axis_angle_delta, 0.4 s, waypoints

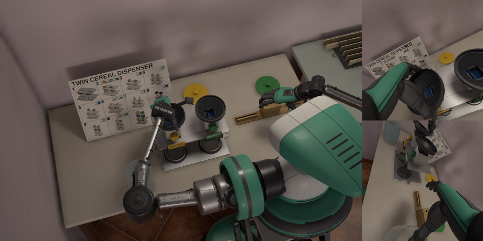R 381 -117 971, -2 0 -100, 56 83 -1, 96, tips 15 -30 113, 22 123 113, 4 124 115, -13 124 110, -29 118 91. L 452 316 1035, -4 -21 -98, -100 -6 5, 96, tips 15 19 120, 21 -111 122, 4 -111 123, -12 -108 121, -28 -101 104. Base. Camera -394 487 2464, 49 -12 -86, -28 -96 -2

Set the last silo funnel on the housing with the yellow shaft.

right position: 0.0 0.0 0.0; thumb: 0.0 0.0 0.0; index: 0.0 0.0 0.0; middle: 0.0 0.0 0.0; ring: 0.0 -0.1 0.0; little: 0.0 0.1 -0.1
left position: -0.2 -0.1 -0.1; rotation: 0.71 -0.70 -0.03 2.2; thumb: -0.2 -1.4 0.3; index: -0.3 1.2 0.4; middle: 0.2 0.7 0.1; ring: 0.1 0.8 0.2
base: 0.0 0.0 0.0
